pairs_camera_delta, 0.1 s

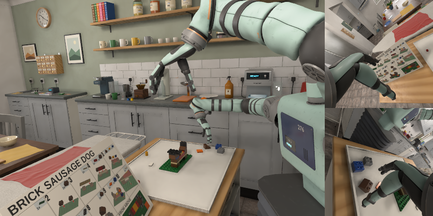R 247 171 1301, 6 97 22, 19 20 -96, 81, tips 13 -10 104, 19 88 105, 5 85 105. L 29 -49 595, 6 97 22, 100 -5 -4, 81, tips 13 10 103, 18 -89 104, 3 -90 105. Base. Camera 1385, -6 -97 -22

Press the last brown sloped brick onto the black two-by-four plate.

R: thumb thumb_x=+0 thumb_y=-1 thumb_z=+0 index index_x=+1 index_y=+2 index_z=+0 middle middle_x=+0 middle_y=+5 middle_z=-1 | L: position x=+0 y=+0 z=+0 | base forward=+0 left=+0 turn_left=+0.0
